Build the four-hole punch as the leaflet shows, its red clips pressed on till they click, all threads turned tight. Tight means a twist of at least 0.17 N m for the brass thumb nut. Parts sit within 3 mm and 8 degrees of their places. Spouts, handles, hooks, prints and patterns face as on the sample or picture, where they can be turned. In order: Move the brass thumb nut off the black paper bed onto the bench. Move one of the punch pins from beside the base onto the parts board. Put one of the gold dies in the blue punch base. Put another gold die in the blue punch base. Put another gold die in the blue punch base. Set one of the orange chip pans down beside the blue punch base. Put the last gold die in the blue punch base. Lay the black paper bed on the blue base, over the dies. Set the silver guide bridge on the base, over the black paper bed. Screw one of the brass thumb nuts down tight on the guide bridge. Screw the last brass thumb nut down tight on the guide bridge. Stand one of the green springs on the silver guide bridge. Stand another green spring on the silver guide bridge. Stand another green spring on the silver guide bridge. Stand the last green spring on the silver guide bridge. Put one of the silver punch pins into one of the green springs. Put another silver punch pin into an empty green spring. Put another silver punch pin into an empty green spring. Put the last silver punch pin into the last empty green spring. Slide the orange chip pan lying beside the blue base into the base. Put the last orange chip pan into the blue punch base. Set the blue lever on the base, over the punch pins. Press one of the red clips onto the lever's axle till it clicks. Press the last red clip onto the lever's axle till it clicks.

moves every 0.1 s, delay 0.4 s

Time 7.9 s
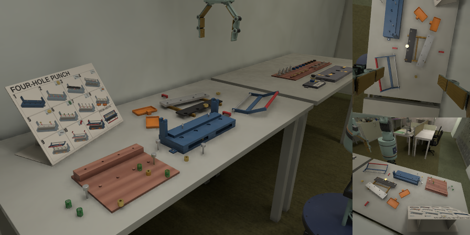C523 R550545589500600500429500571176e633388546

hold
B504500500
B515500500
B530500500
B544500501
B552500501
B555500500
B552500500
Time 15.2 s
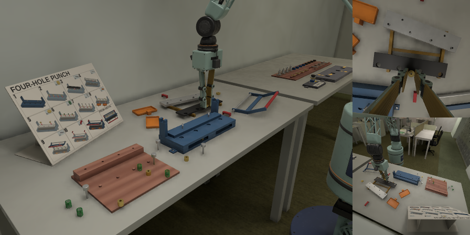C523 R536612557500600500571500571023e595430527

R500489499
R498485497
R494486491
R483490477
R472495463
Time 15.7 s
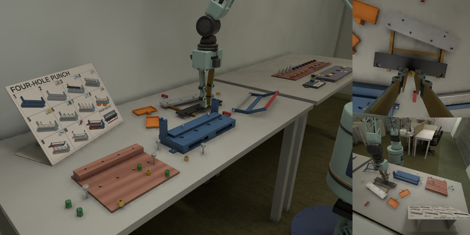C523 R536609557500600500571500571023e596428526

R465503453
R463508448
R463512448
R465515452
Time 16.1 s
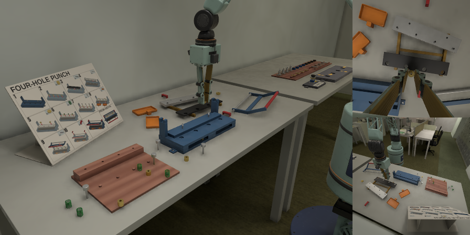C523 R529605548501600500571500571023e594427519

R473518464
R483519476
R492515489
R498511497
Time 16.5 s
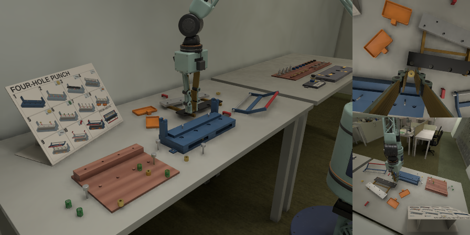C523 R513609527502600501571498571023e583433507

R501508501
R501506501
hold
hold
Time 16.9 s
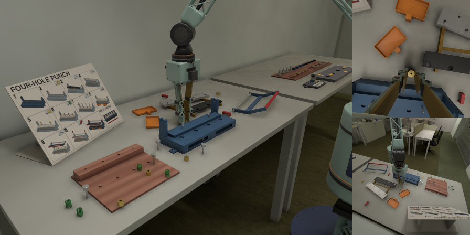C523 R509616521501600500571499571023e577437504

R500500500
hold
hold
hold
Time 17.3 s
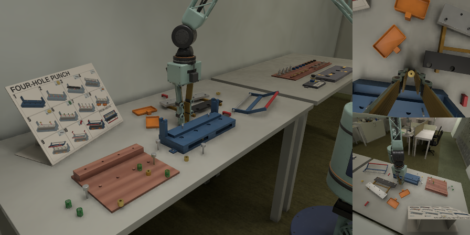C523 R509617521500600500571500571023e577438505

R500500500500500500510
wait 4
R500497501
R500492501
R500488500
